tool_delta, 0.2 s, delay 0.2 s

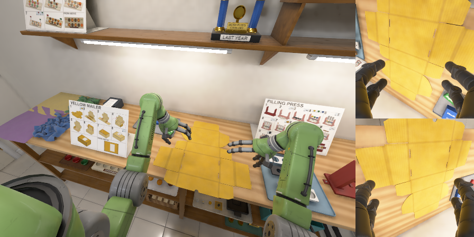R 307 549 357, -39 88 26, -87 -45 23, 126, tips 18 -74 147, 18 74 147, -18 74 147, -18 -74 147. L 7 538 456, 45 89 4, -89 45 9, 99, tips 18 58 146, 18 -58 147, -18 -58 147, -18 58 147. Base. Camera 739, 0 67 75, 100 0 0

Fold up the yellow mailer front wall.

R505483534t500500500i500500500m500500500r500500500 L503517534500500500501t500501500i500500500m500500500r500500500 B500500500
